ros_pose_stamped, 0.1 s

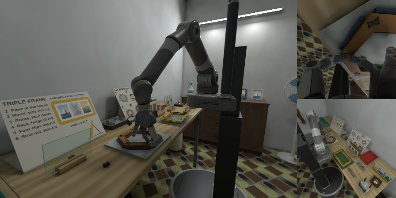R 253 505 39, -7 -13 -99, 86 -52 1, 13, tips 0 -19 158, 30 118 163, 0 17 160, -30 117 163. Base. Camera -61 1073 361, 48 -86 -16, -87 -49 0
pose: {position: {x: 0.2527, y: 0.5053, z: 0.0385}, orientation: {x: 0.868, y: 0.490, z: -0.063, w: 0.040}}
gripper: {position: 0.0131}
thumb: {thumb_x: 0.0000, thumb_y: -0.0194, thumb_z: 0.1579}
index: {index_x: 0.0303, index_y: 0.1177, index_z: 0.1631}
middle: {middle_x: 0.0000, middle_y: 0.0169, middle_z: 0.1601}
ring: {ring_x: -0.0303, ring_y: 0.1174, ring_z: 0.1634}
base: {forward: 0.0000, left: 0.0000, turn_left: 0.000}

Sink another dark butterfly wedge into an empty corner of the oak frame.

pose: {position: {x: 0.2527, y: 0.5055, z: 0.0413}, orientation: {x: 0.868, y: 0.491, z: -0.063, w: 0.039}}
gripper: {position: 0.0161}
thumb: {thumb_x: 0.0000, thumb_y: -0.0211, thumb_z: 0.1580}
index: {index_x: 0.0303, index_y: 0.1244, index_z: 0.1575}
middle: {middle_x: 0.0000, middle_y: 0.0183, middle_z: 0.1600}
ring: {ring_x: -0.0303, ring_y: 0.1224, ring_z: 0.1594}
